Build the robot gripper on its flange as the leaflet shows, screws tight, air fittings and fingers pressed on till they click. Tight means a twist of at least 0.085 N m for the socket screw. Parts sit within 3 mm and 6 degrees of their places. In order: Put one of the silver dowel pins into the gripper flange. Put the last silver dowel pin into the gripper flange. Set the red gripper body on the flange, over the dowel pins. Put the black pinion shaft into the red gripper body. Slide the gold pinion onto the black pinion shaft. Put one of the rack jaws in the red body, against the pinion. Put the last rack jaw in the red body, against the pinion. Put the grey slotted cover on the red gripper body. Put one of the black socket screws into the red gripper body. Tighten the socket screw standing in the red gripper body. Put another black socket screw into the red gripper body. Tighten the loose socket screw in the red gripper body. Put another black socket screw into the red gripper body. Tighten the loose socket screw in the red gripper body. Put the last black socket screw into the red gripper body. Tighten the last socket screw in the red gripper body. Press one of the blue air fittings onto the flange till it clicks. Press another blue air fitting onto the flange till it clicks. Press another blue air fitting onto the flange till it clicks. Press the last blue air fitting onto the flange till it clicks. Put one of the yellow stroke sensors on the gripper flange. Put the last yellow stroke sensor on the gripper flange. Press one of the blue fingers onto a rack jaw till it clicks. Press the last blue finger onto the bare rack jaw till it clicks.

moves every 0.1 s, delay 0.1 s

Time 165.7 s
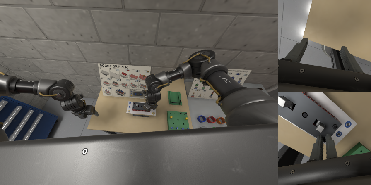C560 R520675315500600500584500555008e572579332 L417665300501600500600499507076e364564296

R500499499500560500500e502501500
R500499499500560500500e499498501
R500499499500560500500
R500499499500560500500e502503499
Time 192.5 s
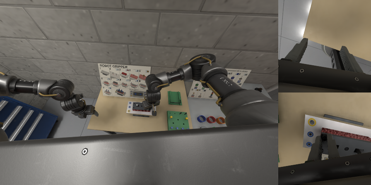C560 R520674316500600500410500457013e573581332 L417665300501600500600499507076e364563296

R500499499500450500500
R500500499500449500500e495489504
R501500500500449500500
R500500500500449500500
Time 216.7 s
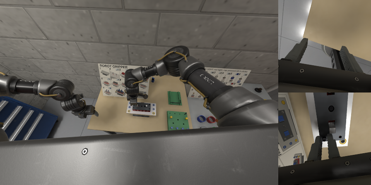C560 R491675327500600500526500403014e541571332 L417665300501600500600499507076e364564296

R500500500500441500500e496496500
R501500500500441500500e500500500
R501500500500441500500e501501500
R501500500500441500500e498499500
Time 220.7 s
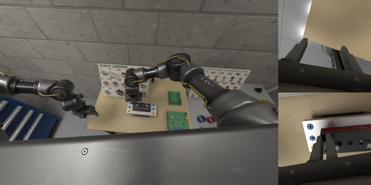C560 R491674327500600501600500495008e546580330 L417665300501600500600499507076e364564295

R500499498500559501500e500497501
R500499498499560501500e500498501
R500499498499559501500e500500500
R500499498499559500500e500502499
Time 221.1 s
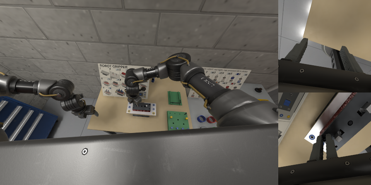C560 R491675327500600500558500418008e546580330 L417665300501600500600499507076e364564296

R500499499500559500500e500502499
R499499499500559500500e499499500
R499499499500559500500e500501500
R499499499500559501500e500498501
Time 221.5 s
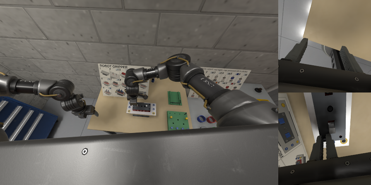C560 R491675327500600500482500402008e545580330 L417665300501600500600499507076e364564296

R499499499500559501500
R499499499500559501500e502503499
R500499499500559500500e501502499
R500499499500548500500
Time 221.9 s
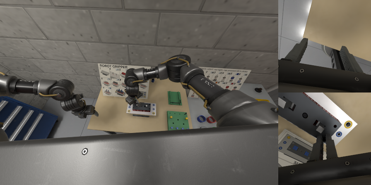C560 R491675327500600500417500445008e546582330 L417665300501600500600499507076e364564296

R500499500500527500500
hold
hold
hold
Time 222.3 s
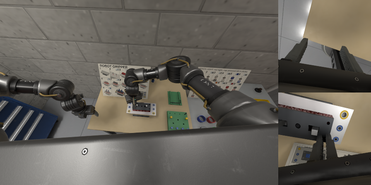C560 R491675327500600500406501466008e546583329 L417665300501600500600499507076e364564296

hold
hold
R500498500
hold
hold
R500498500500500501510
R500498500500500501506
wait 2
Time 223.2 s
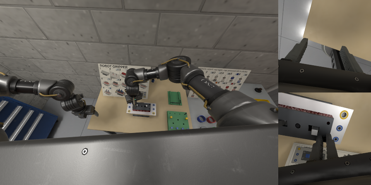C560 R491674327500600500406500466014e547582330 L417665300501600500600499507076e364564296

R500500499500488499500
R500500500500466499500e495489503
R500500500500449500500
R501500500500442500500
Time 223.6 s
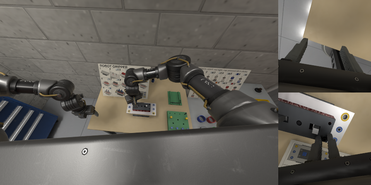C560 R491674327500600500419500441014e545579331 L417665300501600500600499507076e364564296

R500500499500441500500e493484503
R500500500500441500500
R500499500500441500500
R500500500500441500500e489482502
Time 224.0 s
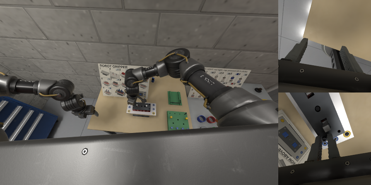C560 R491674327500600500477500403014e543575332 L417665300501600500600499507076e364564296

R500500500500441500500
R501499500500441500500e494490501
R501499499500442500500e499501500
R501500500500442500500e500501500
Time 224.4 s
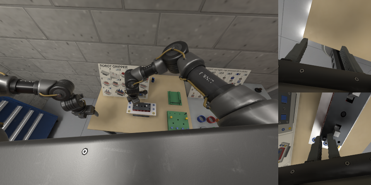C560 R491674327500600500554500416014e540568332 L417665300501600500600499507076e365564296

R501500500500441500500e500501500
R500500500500440500500e499499500
R500500500500441500500e499499500
R500500500500441500500e500500500
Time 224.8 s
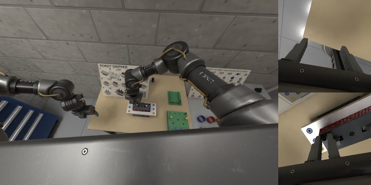C560 R491674327500600500598500481014e540569332 L417665300500600500600499507076e364564296

R500500500500441500500e501502500
R500500500500441500500e501501500
R500500500500440500500e501501500
R500499500500441500500e499498500
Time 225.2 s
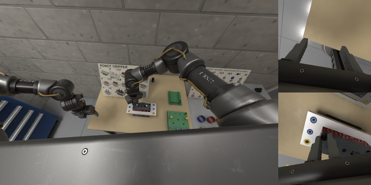C560 R491674327500600500576500565014e540569332 L417665300501600500600499507076e364564296

R500500500500441500500e500500500
R500499500500441500500e500499500
R501500500500441500500e500499500
R501500500500440500500e501500500
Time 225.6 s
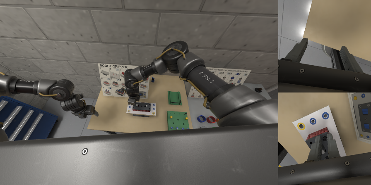C560 R491674327500600500506500600014e540568332 L417665300501600500600499507076e364564296

R500500500500441500500e501501500
R500500500500441500500e501501500
R500500500500453500500
R500500500500475500500
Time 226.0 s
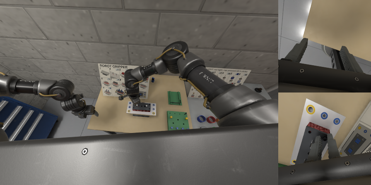C560 R491674327500600500439500580014e540569332 L417665300501600500600499507076e364564296

R500500499500492500500
hold
hold
hold
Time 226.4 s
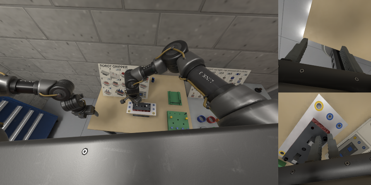C560 R491674327500600500423500564014e539568332 L417665300501600500600499507076e364564296

hold
R500500500
hold
R500501500
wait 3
R500499500500500500486
hold
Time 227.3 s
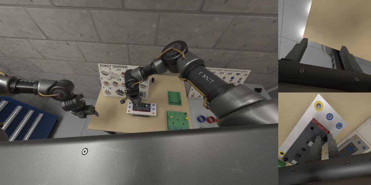C560 R491675327500600500423500564014e539568332 L417665300501600500600499507076e364564296

hold
hold
R501500499500512500500
R500500499500533500500
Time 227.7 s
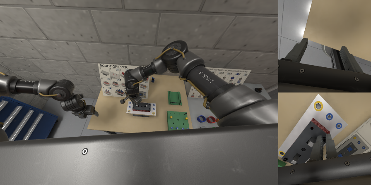C560 R491675327500600500424500565008e540568332 L417665300501600500600499507076e364564296

R501500499500551500500
R501500499500559501500
R501500499500559501500
R501500499500559500500
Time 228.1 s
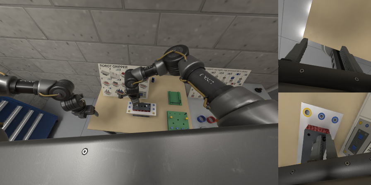C560 R491675327500600500480500598008e544575331 L417665300501600500600499507076e365564295

R501500499500560500500
R501500499500559500500
R501500499500559500500e503508498
R501500499499559500500e501504499
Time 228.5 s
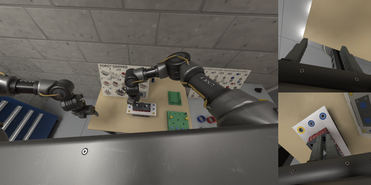C560 R491675327500600501557499582008e546580330 L417665300501600500600499507076e365564296

R501500499500559500500e500497501
R500500498500559500500
R500500498500559500500e500500500
R500499498500559501500e500500500
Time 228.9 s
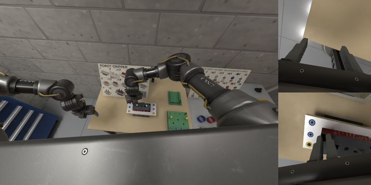C560 R491674327500600501599500516008e546581330 L417665300501600500600499507076e364564296

R500499498500559501500e500497501
R500499498499559500500e500499500
R500499498499559500500e500500500
R500499498499559500500e500500500
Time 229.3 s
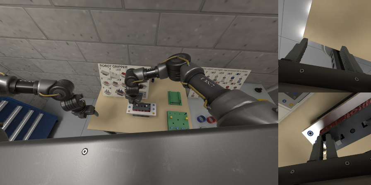C560 R491675327500600500580500440008e546580330 L417665300501600500600499507076e364564296

R500499499500559500500e500501500
R500499499500560500500e500499500
R500499499500559501500e500497501
R500499499500558501500e500497501
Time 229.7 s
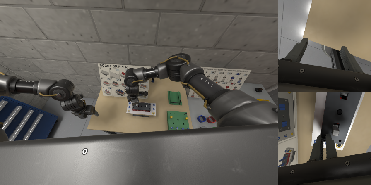C560 R491674327500600500512500401008e545580330 L417665300501600500600499507076e364564296

R500499499500559501500e501501500
R500499499500559500500e500503499
R500499499500559500500
R500499499500560500500e504511497
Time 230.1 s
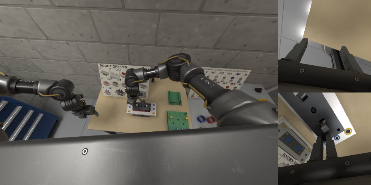C560 R491675327500600500437501422008e546581330 L417665300501600500600499507076e364564296

R500499499500547501500
R500499499500526501500
hold
hold
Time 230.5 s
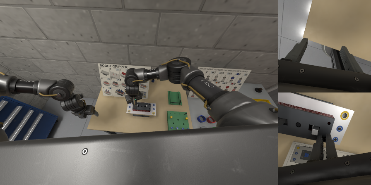C560 R491674327500600501406500465008e547584329 L417665300501600500600499507076e364564296

hold
R500499499500499500510
R500499499500500500506
hold
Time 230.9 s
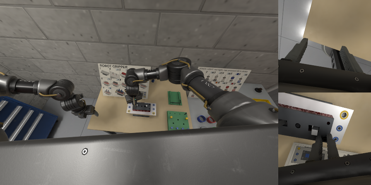C560 R491674327500600501406500465016e547584329 L417665300501600500600499507076e364564296

hold
R500500501500488500500
R500500501500466500500
R500500500500449500500e495486504
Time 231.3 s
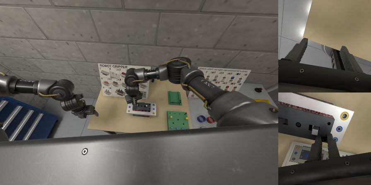C560 R491674327500600501410500456014e547584329 L417665300501600500600499507076e364564296

R500500499500441499500
R500499500500441499500
R500500500500441500500e493483504
R501500500500441500500
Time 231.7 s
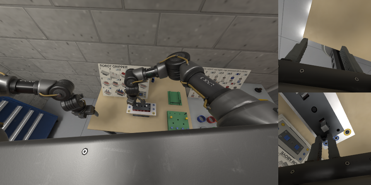C560 R491674327500600501477501403014e544577331 L417665300501600500600499507076e364564296

R501500500500441500500
R500499500500440500500
R500499500500441500500e489480502
R500499499500441499500e493486501
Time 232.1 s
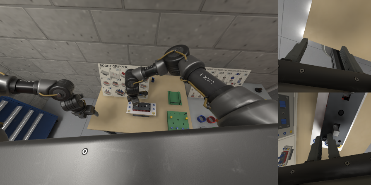C560 R491674327500600500546501411014e542572332 L417665300501600500600499507076e364564296

R500500500500441499500e498495500
R500500500500440500500e501501500
R501500501500441500500e501501500
R501500500500441500500e499499500
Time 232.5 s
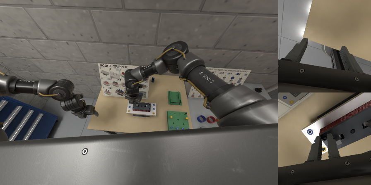C560 R491674327500600500598500481014e540569332 L417665300501600500600499507076e364564296

R501500500500441500500e500500500
R500500500500441500500e500499500
R500500500500441500500e500501500
R500500500500441500500e501502500
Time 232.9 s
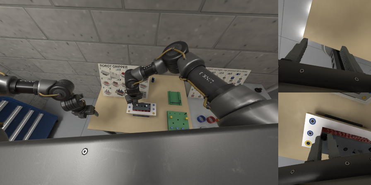C560 R491675327500600500582500558014e540569332 L417665300501600500600499507076e364564296

R500500500500441500500e501501500
R501500499500441500500e500499500
R500500499500440500500e500500500
R500499500500441500500e499498500
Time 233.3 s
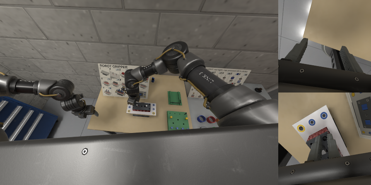C560 R491675327500600500525500597014e540569332 L417665300501600500600499507076e364564296

R500500500500441500500e500500500
R500499501500441500500e502502500
R500501500500440500500e501501500
R500500500500453500500e500499500
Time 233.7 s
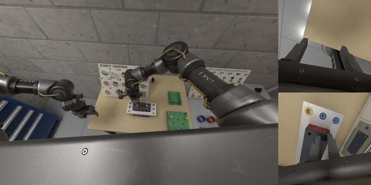C560 R491674327500600500448500585014e540569332 L417665300501600500600499507076e364564296

R500500499500474500500
hold
R501500500500499500500
hold
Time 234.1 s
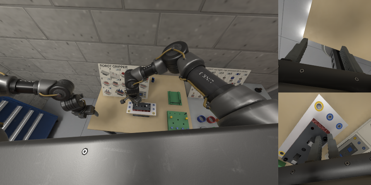C560 R491674327500600500423500563014e540569332 L417665300501600500600499507076e364564296

hold
R500500500500500500486
hold
hold
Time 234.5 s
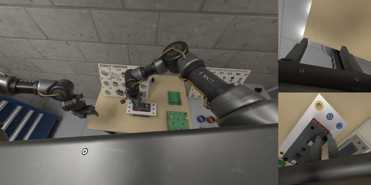C560 R491675327500600500423500563009e540569332 L417665300501600500600499507076e364564296

hold
R500499499500504500500
R500499499500522500500
R500499499500543500500
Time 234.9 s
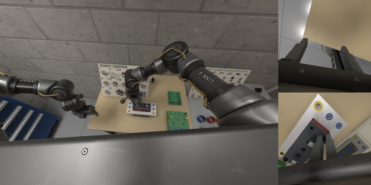C560 R491674327500600500425500567008e540569332 L417665300501600500600499507076e364564296

R500499499500555500500
R500499499500558500500
R500499499500558501500
R500499499500559501500
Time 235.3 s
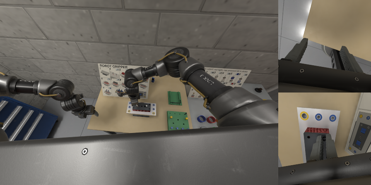C560 R491674327500600500498500600008e544576331 L417665300501600500600499507076e364564295

R500499499500559501500
R500499499500559500500e503508498
R500499499500558500500
R500499499500558500500e500499500
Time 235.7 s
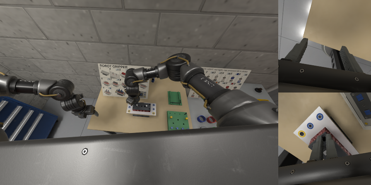C560 R491675327500600500563500577008e545580330 L417665300501600500600499507076e364564296

R500499499500558500500e500500500
R500499499500558500500e499496501
R500499499500558500500e501500500
R500499499500559501500e501498501
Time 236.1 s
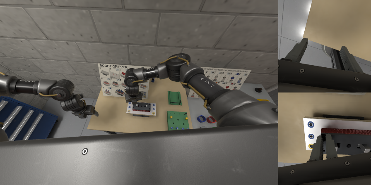C560 R491675327500600500600500500008e545580330 L417665300501600500600499507076e364564296

R500499499500559501500e501499501
R500499499500559500500e501500500
R500499499499559500500e500500500
R500499499500558500500e501502499
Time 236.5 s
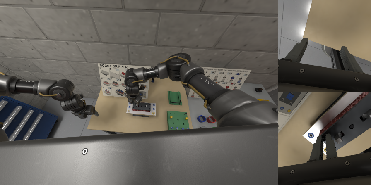C560 R491674327500600501576500435008e546580330 L417665300501600500600499507076e364564296

R500499499500558500500e500499500
R500499499500555500500e501500500
R500499499500537500500
R500499499500516500500
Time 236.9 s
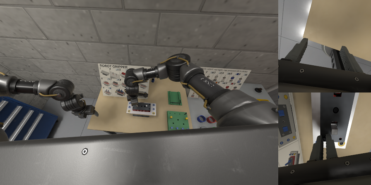C560 R491675327500600500508500400008e546581330 L417665300501600500600499507076e364564296

hold
hold
R500499499500523501500e500497501
R500499499500546501500e501498501
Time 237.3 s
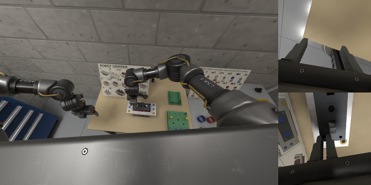C560 R491675327500600501496501400008e546581330 L417665300501600500600499507076e364564296

R500499499500559501500e500498501
R500499499499556500500e500500500
R500499499499538500500
hold
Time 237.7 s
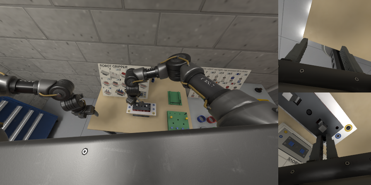C560 R491675327500600500432500426009e546581330 L417665300501600500600499507076e364564296

R500499499500503500500
hold
hold
R500499499500521500500
R500499499500539500500e503508498
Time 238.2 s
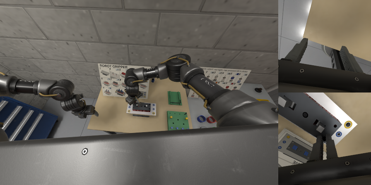C560 R491675327500600500429500429008e546581330 L417665300501600500600499507076e364564296

R500499499500535500500
hold
hold
hold
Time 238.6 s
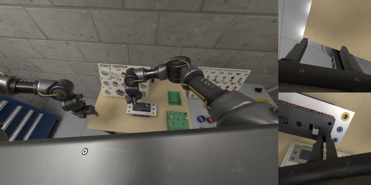C560 R491674327500600500409500459008e546583329 L417665300501600500600499507076e364564296

R500499500500513501500
R500499500500523501500
R500499500500520500500
hold
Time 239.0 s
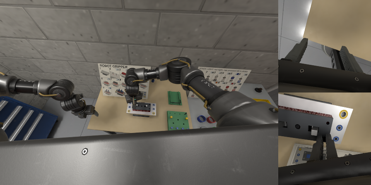C560 R491674327500600500403500477009e547585329 L417665300501600500600499507076e364564296

hold
hold
R500500500500500500510
R500500500500500500505
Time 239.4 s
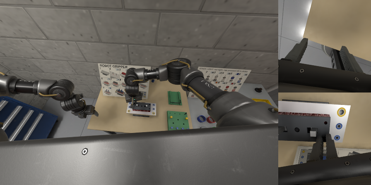C560 R491674327500600500402500480008e547585329 L417665300501600500600499507076e364564296

hold
hold
hold
hold
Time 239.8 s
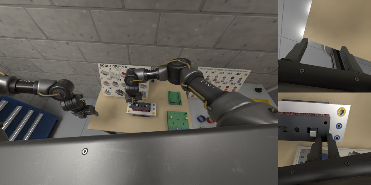C560 R491674327500600500402500480013e547585329 L417665300501600500600499507076e364564296

R500499500500490500500
R500499500500471500500
R500500500500456500500e497487504
R500500499500450500500
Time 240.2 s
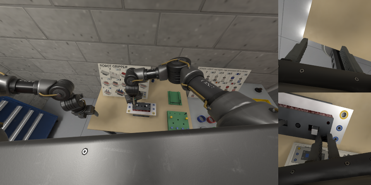C560 R491674327500600500413500450013e546583330 L417665300501600500600499507076e364564296

R500500500500449500500
R500499500500449500500
R501500500500449500500e495483504
R501500500500448500500
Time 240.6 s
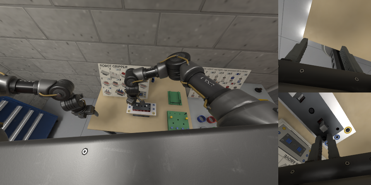C560 R491674327500600500465500406013e544577331 L417665300501600500600499507076e364564296

R500500500500449500500
R500499499500449500500
R500499500500449500500
R500500500500448500500e491484501
